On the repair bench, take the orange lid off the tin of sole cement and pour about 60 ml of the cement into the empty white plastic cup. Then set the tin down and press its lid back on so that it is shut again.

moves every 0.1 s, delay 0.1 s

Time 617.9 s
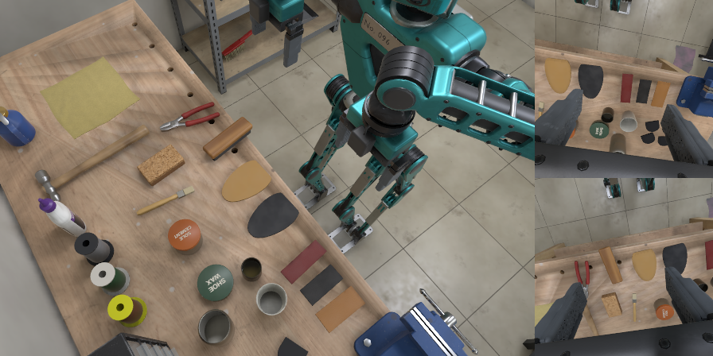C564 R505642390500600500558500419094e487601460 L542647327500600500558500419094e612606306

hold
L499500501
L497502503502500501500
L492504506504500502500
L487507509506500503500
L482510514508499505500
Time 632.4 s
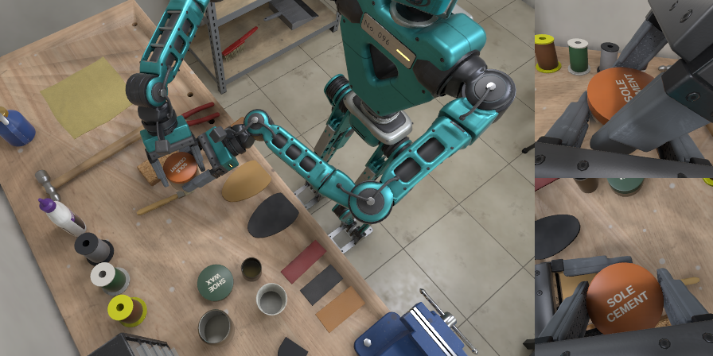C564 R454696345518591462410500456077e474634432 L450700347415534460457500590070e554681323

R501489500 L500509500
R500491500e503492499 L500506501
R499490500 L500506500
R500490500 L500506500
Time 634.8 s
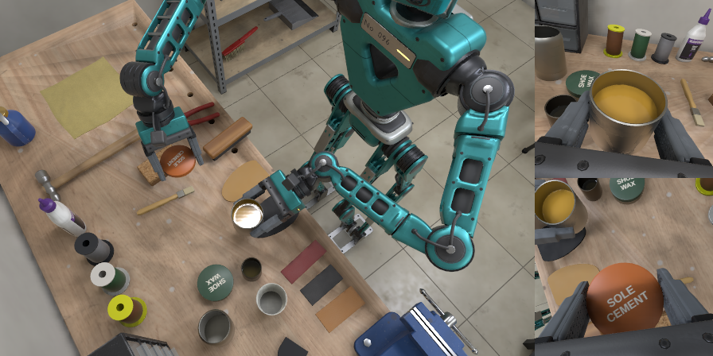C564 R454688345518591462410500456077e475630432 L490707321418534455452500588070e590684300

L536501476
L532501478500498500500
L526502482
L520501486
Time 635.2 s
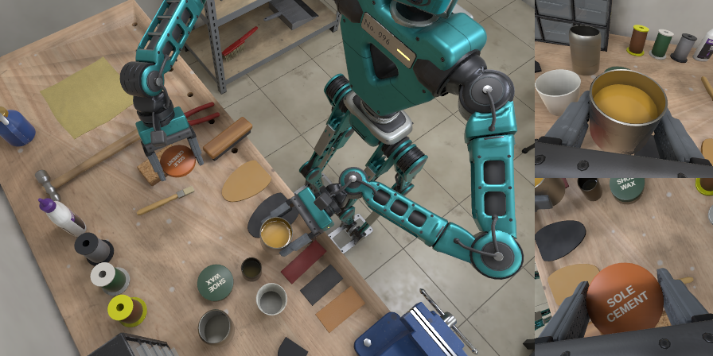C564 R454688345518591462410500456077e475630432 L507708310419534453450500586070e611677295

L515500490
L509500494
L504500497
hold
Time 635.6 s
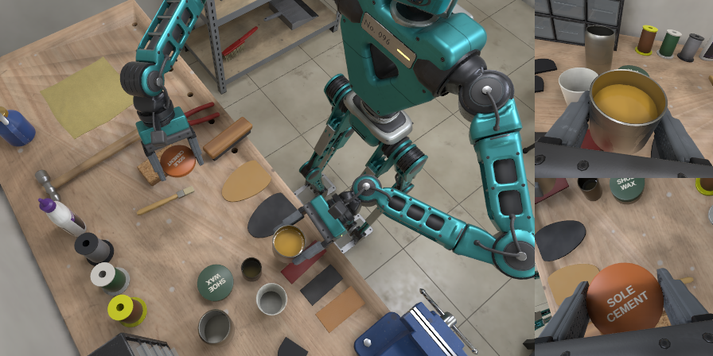C564 R454688345518591462410500456077e475630432 L511708307419534453450500586070e617675294

hold
hold
L499500497501499500500
L498499493504499499500
L495499487508500497500
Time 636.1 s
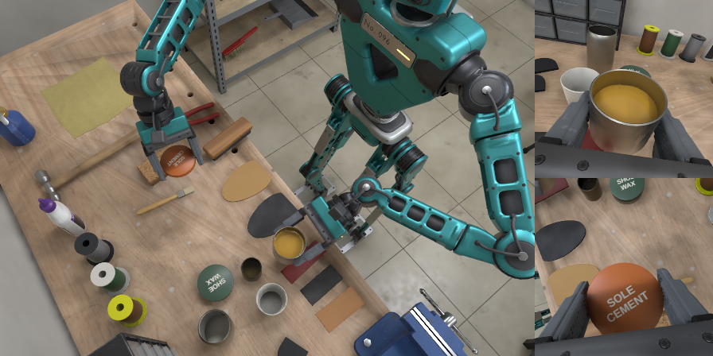C564 R454688345518591462410500456077e475630432 L511708306419535453449499586070e617675294

L493498482511500496500
L492498478513500495500
L492497476515500495500
L493496479516500495500
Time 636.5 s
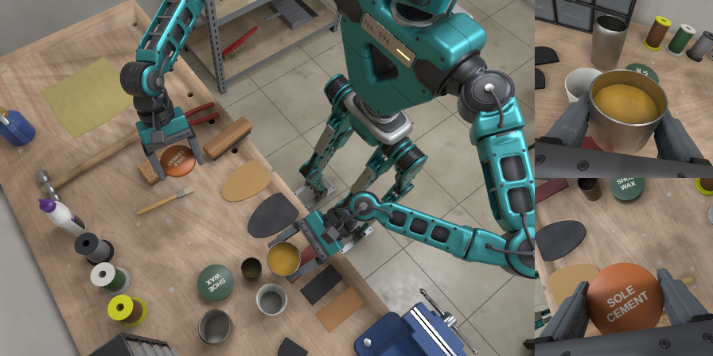C564 R454688345518591462410500456077e475630432 L508708297422549460448487585070e618670293

L494496484516500494500
L497497490516500494500
L499498496516500495500
L501498500515500495500
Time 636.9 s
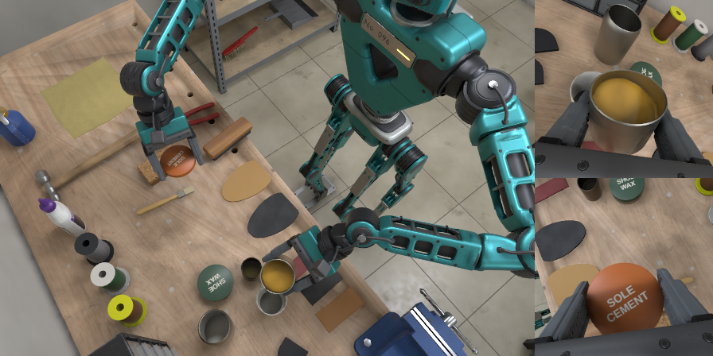C564 R454688345518591462410500456077e475630432 L505706291427563474447471579070e618664292

L501499502515500495500
L500500502514500495500
L500500502512500496500
L500501502512500496500
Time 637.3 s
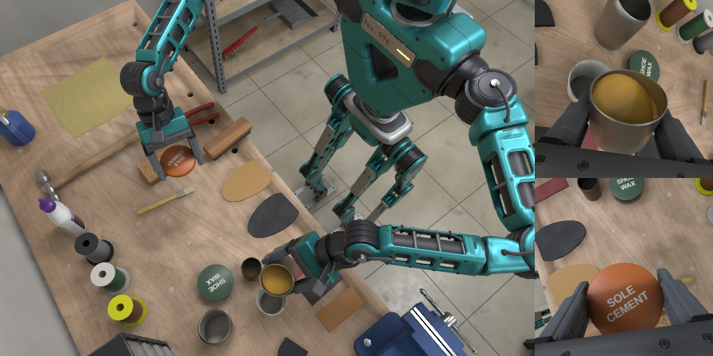C564 R454688345518591462410500456077e475630432 L506706291432573489444459572070e616661291

L500502501512500496500
L500502500511500496500
L501502500511500496500
L500501500511500496500
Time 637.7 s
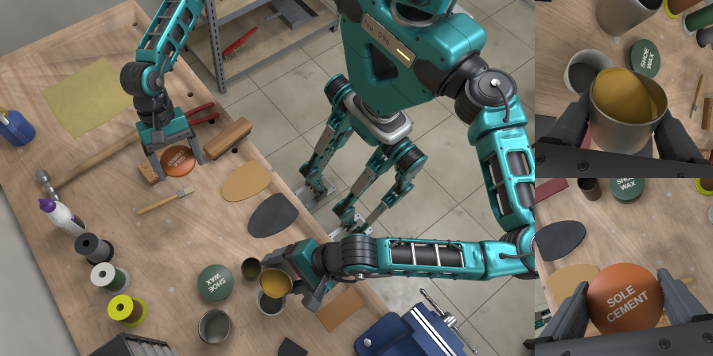C564 R454688345518591462410500456077e475630432 L506707292437578502441450564070e614661291

L500501500511500497500
L500501499510500497500
L500500499508500497500
L500500500506500498500
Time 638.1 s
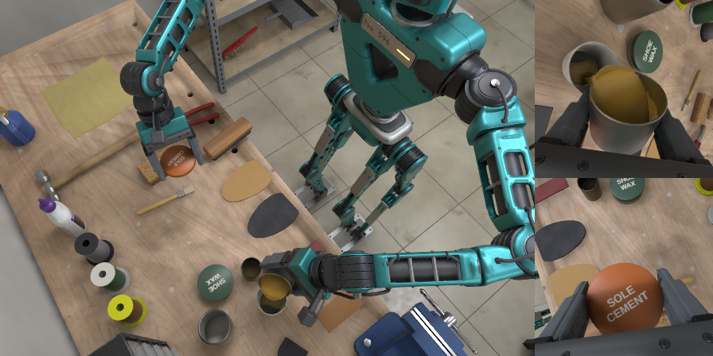C564 R454688345518591462410500456077e475630432 L506707291441579515438444555070e612662291

L500500500504500498500
hold
hold
hold
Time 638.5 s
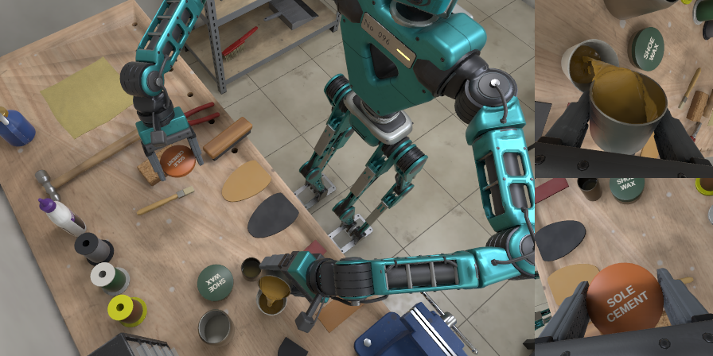C564 R454688345518591462410500456077e475630432 L505707291443580519437443552070e610662291

hold
hold
hold
hold
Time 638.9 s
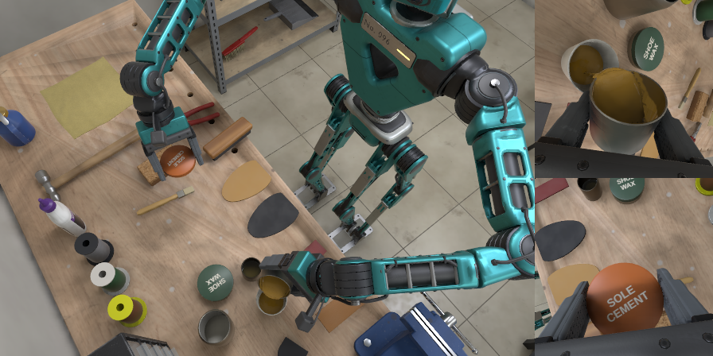C564 R454688345518591462410500456077e475630432 L505707291443580519437443553070e610662291

hold
hold
hold
L500500500501500500500
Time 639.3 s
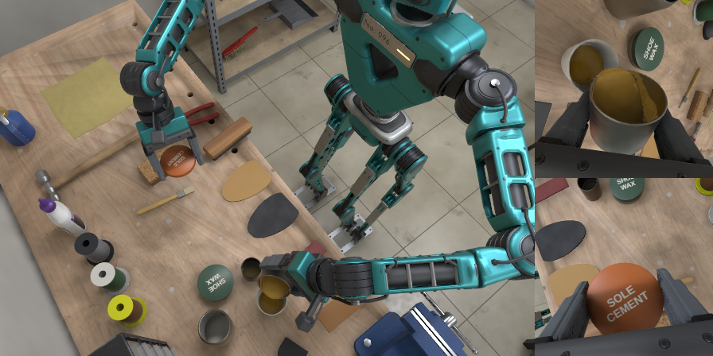C564 R454688345518591462410500456077e475630432 L505707291443580519437443553070e610662291

L500500500503500499500
L500500500504500499500
L500499499503500499500
L500499500499500500500
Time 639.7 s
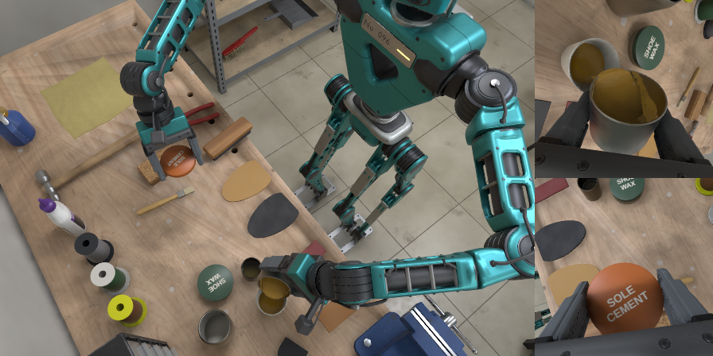C564 R454688345518591462410500456077e475630432 L506708291444580522436441550070e609662291

L500499500493500502500e504493499
L500498498488500504500
L499496496485500506500
R500499500 L499496495484500506500
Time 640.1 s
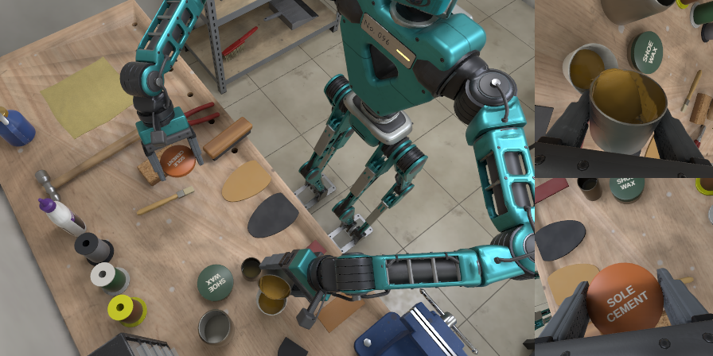C564 R454688345518591462410500456077e475630432 L505707291441580512439445557070e611660291

L498496493483500506500
L497497492483499506500
L497499493483500506500
L498501494483500506500
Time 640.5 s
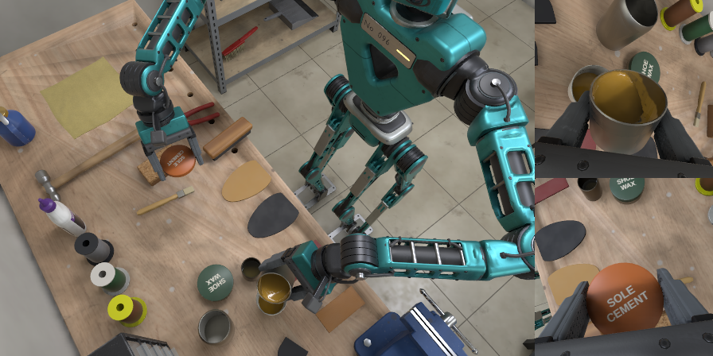C564 R454688345518591462410500456077e475630432 L504706288433574492443456570070e614660291

L499501495484500506500
L499501497487500505500
L499501499489500504500
L500501499490500503500
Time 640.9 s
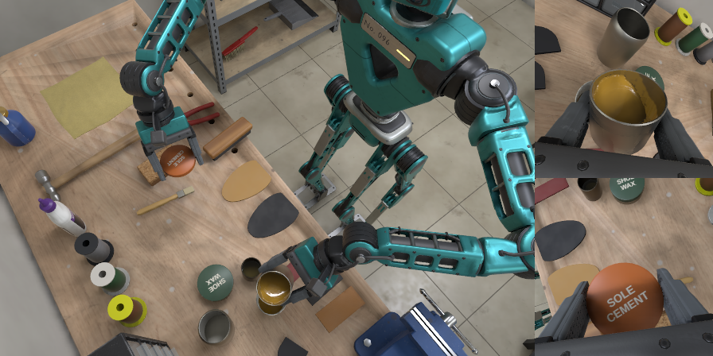C564 R454688345518591462410500456077e475630432 L504706286428565477446468578070e616661291

L500501499491500503500
L500501499492500503500
L500501501492500502500
L501501501492500502500
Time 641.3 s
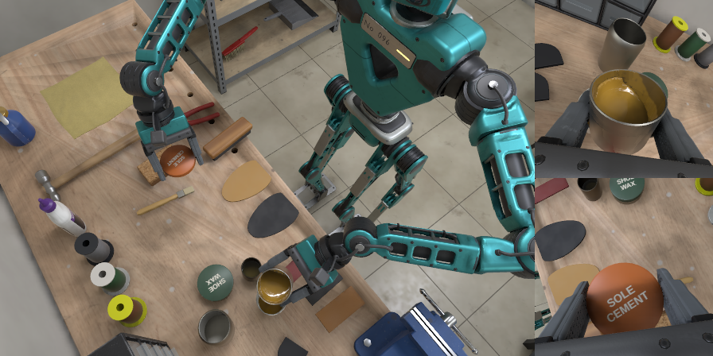C564 R454688345518591462410500456077e475630432 L504707286425558468448477582070e617664292

L500501501493500503500
L500501500493500503500
L500501500492500503500
L500502501492500503500
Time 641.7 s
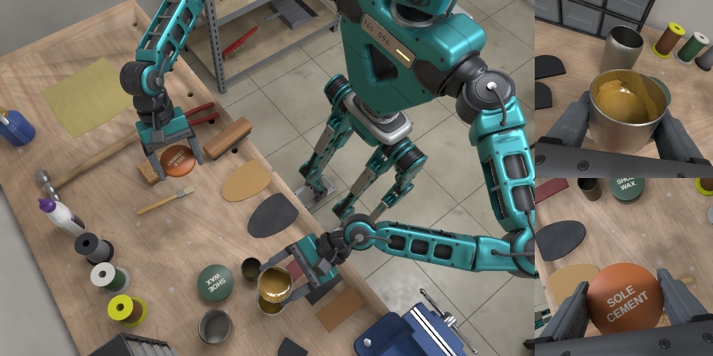C564 R454688345518591462410500456077e475630432 L504707286423551462448484584070e617666292

L500501501493500502500
L500501501495500502500
L500500500497500501500
L501500500
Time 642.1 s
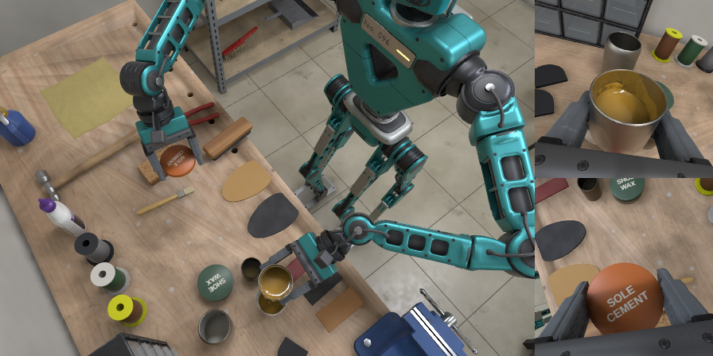C564 R454688345518591462410500456077e475630432 L504708286421544458449491585070e617669293

hold
hold
hold
hold
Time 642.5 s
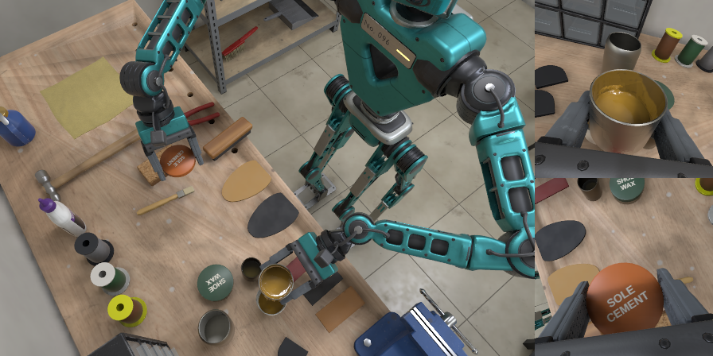C564 R454688345518591462410500456077e475630432 L504708286421544457449491585070e617669293

hold
hold
hold
hold
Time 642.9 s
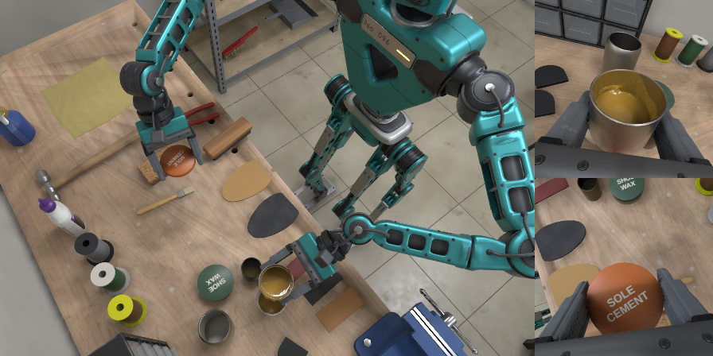C564 R454688345518591462410500456077e475630432 L504708286421544457449491585070e617669293

L495500502499500501500
L489500505498500501500
L481500510497501501500
L473500515496502501500
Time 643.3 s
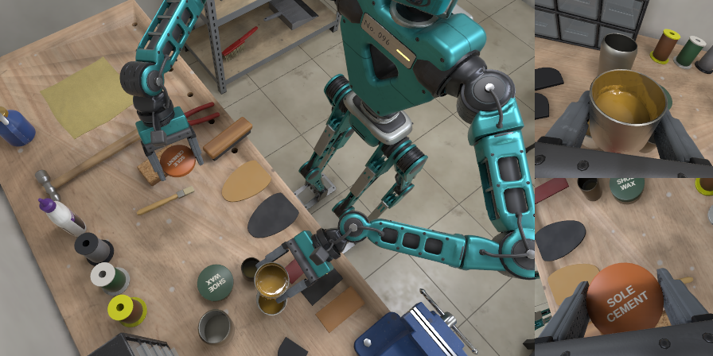C564 R454688345518591462410500456077e475630432 L501708288421543457449492586070e615670293

L466500519495502502500
L462501521495502502500
L461502522495502502500
L461503522496502502500e459509511
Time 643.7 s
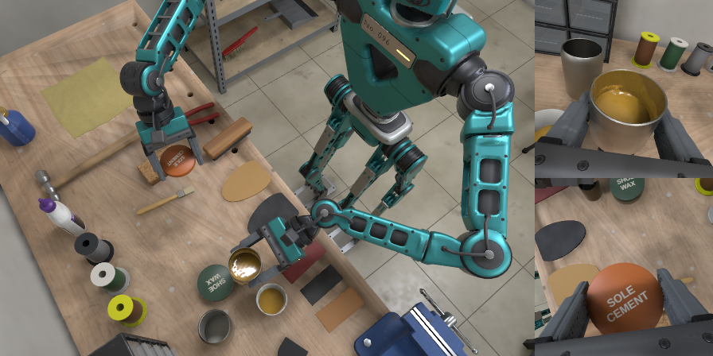C564 R454688345518591462410500456077e475630432 L485708296418538456452497588070e601676294

L462506522497502501500
L462507522498501501500
L462510522499501501500
L463512522500502500500
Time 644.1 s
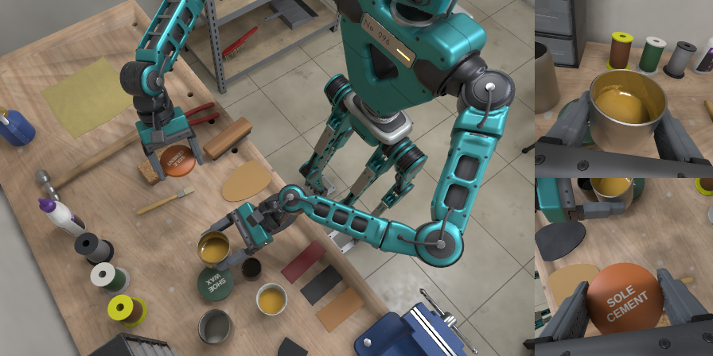C564 R454688345518591462410500456077e475630432 L468711306417534456454500589070e583680301

L466514521500502500500
L470516519500502500500
L477520515
L484522510
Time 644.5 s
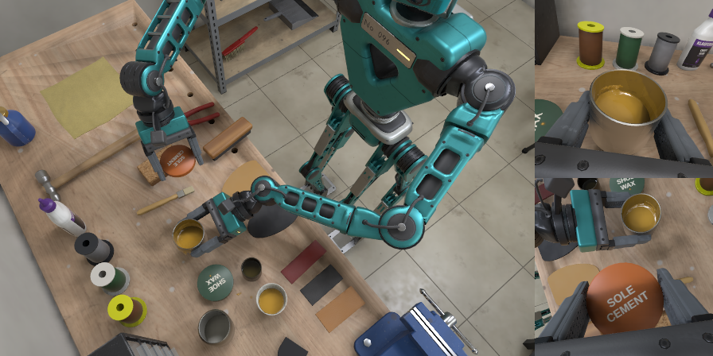C564 R454688345518591462410500456077e475630432 L453718315416534458456500590070e568684310

L492521505
L498517501500501500500
L501512500
L500506500500500500517
